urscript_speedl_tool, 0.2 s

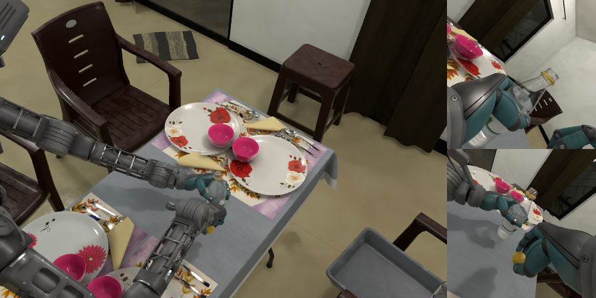R 46 1173 758, 1 100 0, 60 0 80, 24, tips 15 26 124, 24 64 126, 7 66 125, -10 42 57. L 86 1172 871, 66 11 -74, -74 -1 -67, 29, tips 16 -23 123, 20 -68 124, 4 -66 125, -12 -73 121. Base. Camera 2026, 6 73 68, 100 -8 0

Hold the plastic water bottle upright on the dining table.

speedl(in_tool([0.012, 0.024, -0.213, 0.03, 0.01, -0.65]), a=5) # right
rq_move(231) # right
set_thumb([0.003, 0.017, -0.007]) # right
set_index([0.002, -0.009, -0.004]) # right
set_middle([-0.004, -0.010, -0.004]) # right
set_ring([0.000, 0.005, -0.004]) # right
speedl(in_tool([-0.003, -0.001, -0.002, 0.00, 0.00, 0.00]), a=5) # left
rq_move(218) # left
set_thumb([-0.006, 0.000, -0.002]) # left
set_index([0.000, 0.000, 0.000]) # left
set_middle([0.000, 0.000, 0.000]) # left
set_ring([0.000, 0.000, 0.000]) # left
set_base([0.000, 0.000, 0.00])
